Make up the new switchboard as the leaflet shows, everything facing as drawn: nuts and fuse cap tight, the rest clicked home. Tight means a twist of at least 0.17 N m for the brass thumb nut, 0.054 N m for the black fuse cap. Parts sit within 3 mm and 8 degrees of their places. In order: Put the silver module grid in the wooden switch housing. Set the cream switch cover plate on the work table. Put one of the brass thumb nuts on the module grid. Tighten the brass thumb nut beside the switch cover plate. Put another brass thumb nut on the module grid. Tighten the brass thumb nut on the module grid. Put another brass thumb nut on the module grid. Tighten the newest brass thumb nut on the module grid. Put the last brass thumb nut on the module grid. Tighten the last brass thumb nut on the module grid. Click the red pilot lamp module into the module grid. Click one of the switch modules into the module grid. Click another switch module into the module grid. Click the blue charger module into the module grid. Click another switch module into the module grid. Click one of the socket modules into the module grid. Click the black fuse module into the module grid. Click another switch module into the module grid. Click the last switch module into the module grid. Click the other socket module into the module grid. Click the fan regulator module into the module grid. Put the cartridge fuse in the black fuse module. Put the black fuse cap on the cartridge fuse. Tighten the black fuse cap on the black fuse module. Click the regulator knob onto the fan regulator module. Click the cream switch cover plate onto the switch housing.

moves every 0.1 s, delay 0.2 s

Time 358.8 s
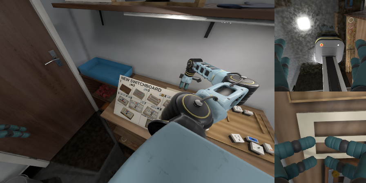C546 R597632384498600500454499411012t519486609i519514609m481514609r481487609e593562309 L385590268500600500559500581112t519566631i519434631m481434631r481566631e400528193 E446546

R547513493
R527519496
R511516498
hold
R501503499
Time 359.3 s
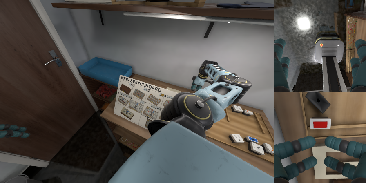C546 R618636381499600500453499411012t519486609i519514609m481514609r481487609e591564311 L385590268500600500559500581112t519566631i519434631m481434631r481566631e400528193 E446546

hold
R500500498500500499500
hold
hold
R500499499
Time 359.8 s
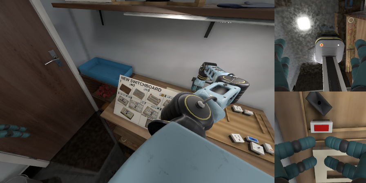C546 R619638381500600500453500412012t519486609i519514609m481514609r481487609e591565312 L385590268500600500559500581112t519566631i519434631m481434631r481566631e400528193 E446546

Rt500501507i500495502
Ri500496503
Rt500500507
Rt500496507i500500503
Rt500494507i500502504
Rt500493507i500502504
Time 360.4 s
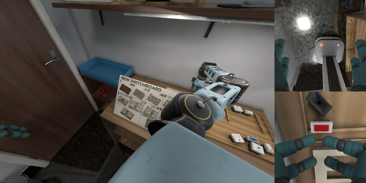C546 R619638381500600500453500411008t519486616i519511611m481514609r481487609e591565312 L385590268500600500559500581112t519566631i519434631m481434631r481566631e400528193 E446546

Rt500492506i500503504
Rt500491506i500503504
Rt500491505i500503504
Rt500491505i500503504
Rt500493503i500504503
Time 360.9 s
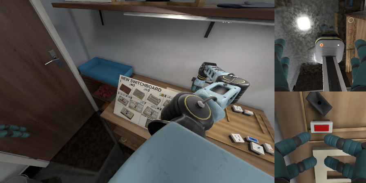C546 R619638381500600500453500411021t519476626i519514616m481514609r481487609e591565312 L385590268500600500559500581112t519566631i519434631m481434631r481566631e400528193 E446546

Ri500504503
Rt500498501i500504503
Ri500504503
Ri500503503
Ri500504503
Ri500504503
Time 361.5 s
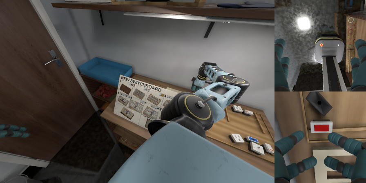C546 R619638381500600500453500411039t519466631i519521623m481514609r481487609e591565312 L385590268500600500559500581112t519566631i519434631m481434631r481566631e400528193 E446546

Ri500504503
Ri500504503
Ri500504503
Ri500504502
Ri500504502
Ri500505502
hold
Ri500505502
hold
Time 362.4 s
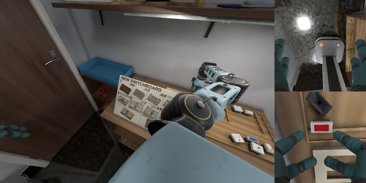C546 R619638381500600500453500411048t519466631i519530629m481514609r481487609e591565312 L385590268500600500559500581112t519566631i519434631m481434631r481566631e400528193 E446546

Ri500502501
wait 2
R500508497
R500517496
R500521497
R500520498
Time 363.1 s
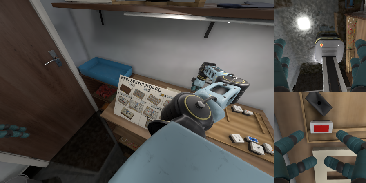C546 R619639381500600500453500411052t519466631i519534631m481514609r481487609e591565312 L385590268500600500559500581112t519566631i519434631m481434631r481566631e400528193 E446546

R500515499
R500511498
hold
R500503498
hold
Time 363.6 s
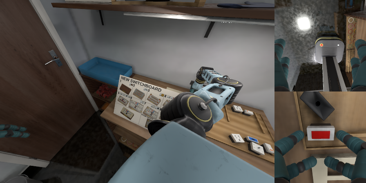C546 R619646381500600500453500411052t519466631i519534631m481514609r481487609e589568314 L385590268500600500559500581112t519566631i519434631m481434631r481566631e400528193 E446546

hold
hold
Rt500506500i500494500
hold
hold
hold
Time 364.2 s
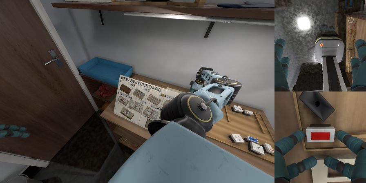C546 R619647381500600500453500411048t519468631i519532631m481514609r481487609e589569314 L385590268500600500559500581112t519566631i519434631m481434631r481566631e400528193 E446546

Rt500502500i500497500
Rt499503500i500496500
Ri500495500
Rt499504499i500494499
Ri500493499
Rt500504498
hold
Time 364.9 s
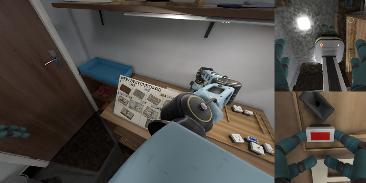C546 R619647381500600500453500411042t518471631i519529631m481514609r481487609e589569314 L385590268500600500559500581112t519566631i519434631m481434631r481566631e400528193 E446546

hold
R500488499
R499476499
R495463500
R489458501e509484488
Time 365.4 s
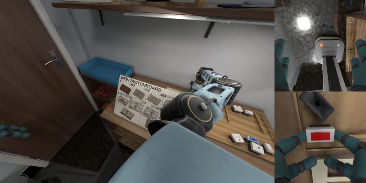C546 R619645381500600500453500412041t518472630i519529631m481514609r481487609e590567313 L385590268500600500559500581112t519566631i519434631m481434631r481566631e400528193 E446546

R481465502
R478478503
R482489503
hold
hold
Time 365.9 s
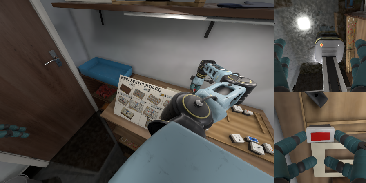C546 R614633382501600500453500412041t518472630i519529631m481514609r481487609e592562310 L385589268500600500558500581112t519566631i519434631m481434631r481566631e400528193 E446546

hold
hold
R489498501
R477497504
R460495508
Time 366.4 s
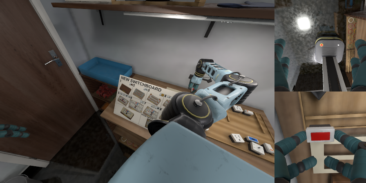C546 R612632382500600500453500411041t518472630i519529631m481514609r481487609e592562310 L385589268500600500559500581112t519566631i519434631m481434631r481566631e400528193 E446546

R446494511500500501500e497498505
R433492514e494499511
R424492516499500501500e489499519
R419491517e485498525
R416491517499500501500e481497530
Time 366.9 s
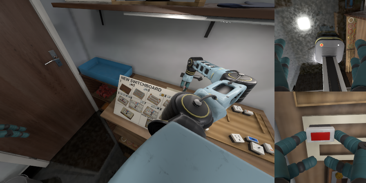C546 R593631387500600500453500412041t518472630i519529631m481514609r481487609e592561311 L385590268500600500559500581112t519566631i519434631m481434631r481566631e400528193 E446546

R415491517e477497533
R415490517
R416490517499500501500
R416490517
R417491517
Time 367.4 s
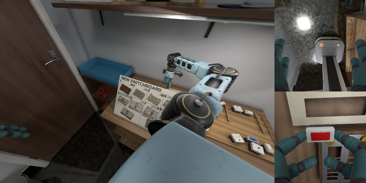C546 R560628394500600498453499412041t518472630i519529631m481514609r481487609e585560321 L385590268500600500559500581112t519566631i519434631m481434631r481566631e400528193 E446546

R418492517
R425495516500500501500
R435501513
R456510508500500501500
R476517503
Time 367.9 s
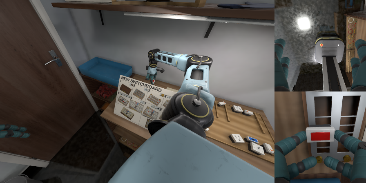C546 R529625401500600497453497412041t518472630i519529631m481514609r481487609e568556336 L385590268500600500559500581112t519566631i519434631m481434631r481566631e400528192 E446546

R491515500
hold
hold
hold
hold
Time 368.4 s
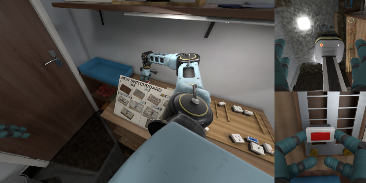C546 R520630403499600497453497412041t518472630i519529631m481514609r481487609e559556341 L385590268500600500559500581112t519566631i519434631m481434631r481566631e400528192 E446546

R502506500
R503512501
R503516501
R501514500
R500509499
hold
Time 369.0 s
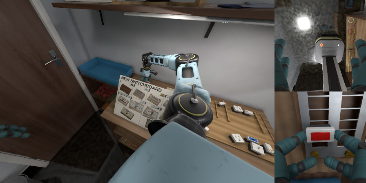C546 R521633404499600497453497412041t518472630i519529631m481514609r481487609e558557341 L385590268500600500559500581112t519566631i519434631m481434631r481566631e400528192 E446546

hold
hold
R501501499
R501503499500501500500
R500505499
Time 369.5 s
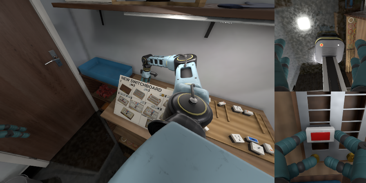C546 R521636404499600497453497412041t518472630i519529631m481514609r481487609e557557342 L385590268500600500559500581112t519566631i519434631m481434631r481566631e400528192 E446546

R500506498
R500507498
R501507498
R500507499
R500507499
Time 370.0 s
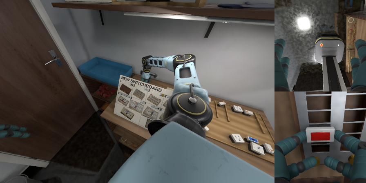C546 R521639404499600497453497412041t518472630i519529631m481514609r481487609e557558342 L385590268500600500559500581112t519566631i519434631m481434631r481566631e400528192 E446546

hold
hold
hold
hold
hold
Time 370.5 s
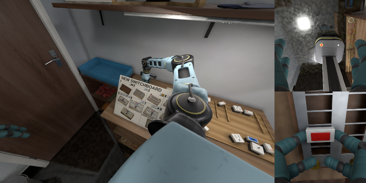C546 R521641404499600497453497412041t518472630i519529631m481514609r481487609e556559343 L385590268500600500559500581112t519566631i519434631m481434631r481566631e400528193 E446546

Rt500496500i500504500
Rt500494500i500506500
Rt500492500i500509500
Rt500496500i500505500
Rt500500501i500501500
Ri500497500
Rt501502501
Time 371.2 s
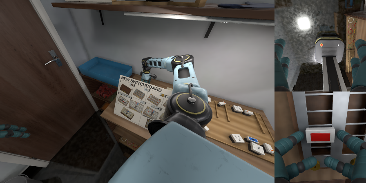C546 R521641404499600497453497412055t518465630i519536631m481514609r481487609e556559342 L385590268500600500559500581112t519566631i519434631m481434631r481566631e400528192 E446546

hold
hold
R501492498
R501486498
R500483498502499500500
R500485498503498499500
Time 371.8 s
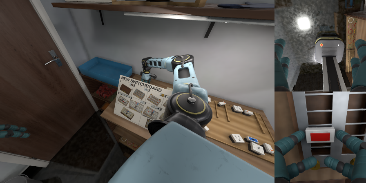C546 R521640404499600497453497412050t519467631i519533631m481514609r481487609e556558342 L385590268500600500559500581112t519566631i519434631m481434631r481566631e400528192 E446546

R499489498503498499500
hold
R500497498501499500500
hold
hold
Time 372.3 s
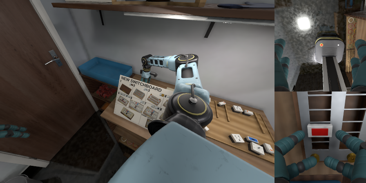C546 R520636404500600500454500411050t519467631i519533631m481514609r481487609e559557341 L385590268500600500559500581112t519566631i519434631m481434631r481566631e400528192 E446546

hold
Rt500516500i500490500
Ri500490501
Rt500516500i500490500
Rt500508500i500490500
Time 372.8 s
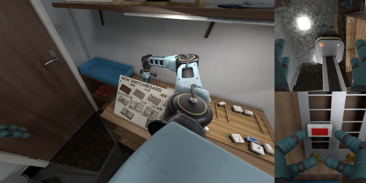C546 R520636404500600500455500411040t519474631i519530632m481514609r481487609e559557341 L385590268500600500559500581112t519566631i519434631m481434631r481566631e400528192 E446546

Ri500490499
Ri500491499
hold
hold
hold
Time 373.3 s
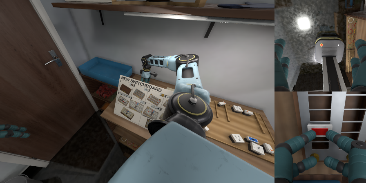C546 R520636404500600500455500411014t519486631i519516631m481514609r481487609e559557341 L385590268500600500559500581112t519566631i519434631m481434631r481566631e400528192 E446546

R500502499
R500506499
R500508499
R500507499
R501507498
R501507499t499501499
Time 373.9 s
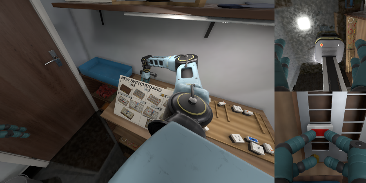C546 R520637404500600500455500411012t519486631i519514631m481514609r481487609e558558341 L385590268500600500559500581112t519566631i519434631m481434631r481566631e400528192 E446546

R501509499t499502499i500500501
R501509499t499503499
R501509499498500501500i500499502
R501507500496500502500t500503500
hold
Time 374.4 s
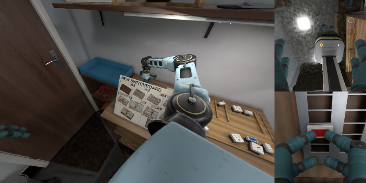C546 R520639404500600500455500411012t518486631i519514631m481514609r481487609e557558343 L385590268500600500559500581112t519566631i519434631m481434631r481566631e400528193 E446546

hold
R500505499504500499500t501501500i500500499
R500505498508500497500i500500498
Ri500501498
R500505498505500499500i500500498
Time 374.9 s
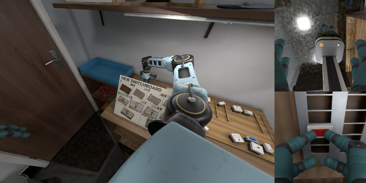C546 R520639405500600497455497411012t518486631i519514632m481514609r481487609e556558343 L385590268500600500559500581112t519566631i519434631m481434631r481566631e401529194 E446546

Rt501501501
Ri500498501
R501504499
Rt499500500i500498502
Ri500497502
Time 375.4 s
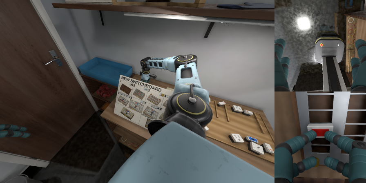C546 R520639404503600504455505411012t519486631i519515630m481514609r481487609e558558342 L385590268500600500559500581112t519566631i519434631m481434631r481566631e400528193 E446546

Rt499501498i500496501
R502501500t499502498i500496501
R502494500t499504498i500497502
R502488501t499506498i500498502
R502483500t500504500i500499501
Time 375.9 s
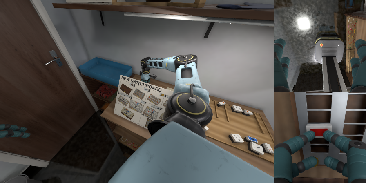C546 R520639404502600503455504411012t518484631i519512631m481514609r481487609e559558342 L385590268500600500559500581112t519566631i519434631m481434631r481566631e401528194 E446546

R501482499t501500501i500499498
Rt501497501i500502498
Rt501497501
hold
hold
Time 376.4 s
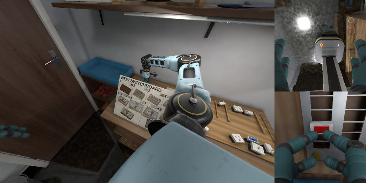C546 R520634404502600504455504411008t518488630i519512632m481514609r481487609e561557340 L385590268500600500559500581112t519566631i519434631m481434631r481566631e400528192 E446546

hold
B499500500
B492498500
B479496500
B464493499
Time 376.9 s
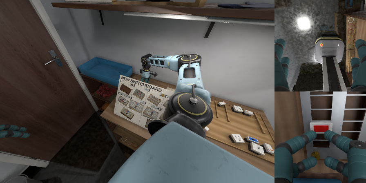C546 R520634404502600504455504411011t519486631i519514631m481514609r481487609e561557340 L385590268500600500559500581112t519566631i519434631m481434631r481566631e401528192 E446546

B451490499
B443488499
B441488499
B444489499
B451491499
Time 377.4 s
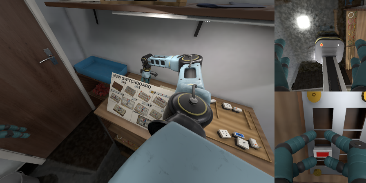C546 R521634403502600504455504411011t519486631i519514631m481514609r481487609e562557340 L386589267500600500559500581112t519566631i519434631m481434631r481566631e401528192 E446546

B463493499
B477495499
hold
hold
hold
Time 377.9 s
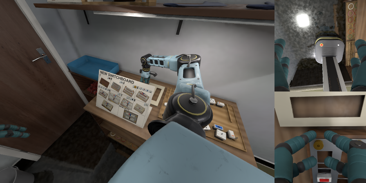C546 R519634404501600504455504411011t519486631i519514631m481514609r481487609e559557342 L384589268500600500558500581112t519566631i519434631m481434631r481566631e399529194 E446546

hold
hold
hold
hold
hold
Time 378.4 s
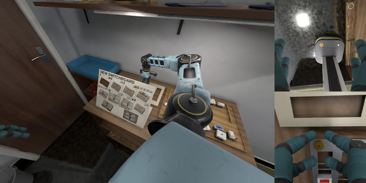C546 R521634404502600504455504411011t519486631i519514631m481514609r481487609e561557340 L385590268500600500559500581112t519566631i519434631m481434631r481566631e401528192 E446546

hold
hold
hold
R510498497
R521498495
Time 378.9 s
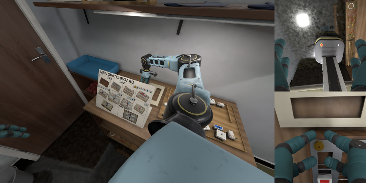C546 R520634404502600504455504411011t519486631i519514631m481514609r481487609e561557340 L385590268500600500559500581112t519566631i519434631m481434631r481566631e401528192 E446546

R536498492
R550498490499501500500
R563497488
R571497486
R577497485499501501500
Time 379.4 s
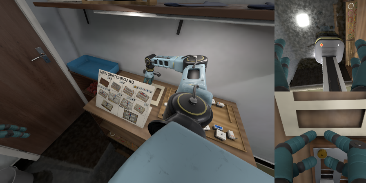C546 R529634402502600504455504411011t519486631i519514631m481514609r481487609e567557337 L385590268500600500559500581112t519566631i519434631m481434631r481566631e401528192 E446546

R578497484e534501469
R580497484
R579497484499500500500
R580497484498501500500
R579497484e516500480
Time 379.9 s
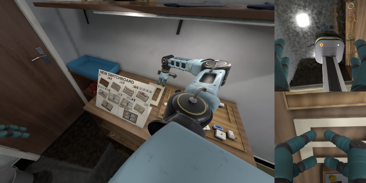C546 R558633397500600503454502411011t519486631i519514631m481514609r481487609e582557325 L385590268500600500559500581112t519566631i519434631m481434631r481566631e400528193 E446546

R579497485e513503482
R577498485e510504487
R569502486499501500500e505506491
R557507488
R538514492
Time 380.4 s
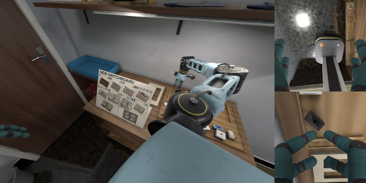C546 R590632391500600501453501412011t519486631i519514631m481514609r481487609e589557317 L385590268500600500559500581112t519566631i519434631m481434631r481566631e400529193 E446546

R520517495
R508514497
R502508498
hold
R500500499
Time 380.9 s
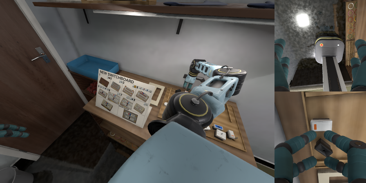C546 R605637388499600500452500412011t519486631i519514631m481514609r481487609e588559317 L385589268500600500559500581112t519566631i519434631m481434631r481566631e400528193 E446546

hold
hold
Rt500484500i500509500
hold
Rt500484500i500509500
Rt500490500i500510500
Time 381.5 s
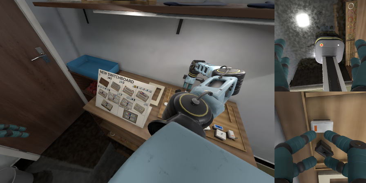C546 R605637389500600500452500412015t519484631i519515631m481514609r481487609e588559317 L385589268500600500559500581112t519566631i519434631m481434631r481566631e400528193 E446546

Ri500511500
Rt500497500i500511500
hold
Ri500504500
hold
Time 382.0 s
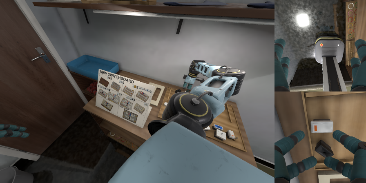C546 R605637389500600500452500412048t519466631i519530631m481514609r481487609e588559317 L385589268500600500559500581112t519566631i519434631m481434631r481566631e400528193 E446546

hold
R500508497500499500500
R499517496
R499522496
R499520497
R500515498
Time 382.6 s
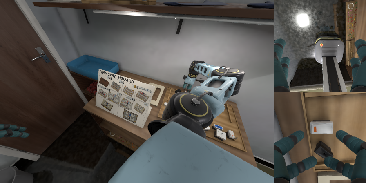C546 R605640388500600500453500412052t519466631i519534631m481514609r481487609e588560317 L385589268500600500559500581112t519566631i519434631m481434631r481566631e400528193 E446546

R500510498
R500506499
hold
hold
hold
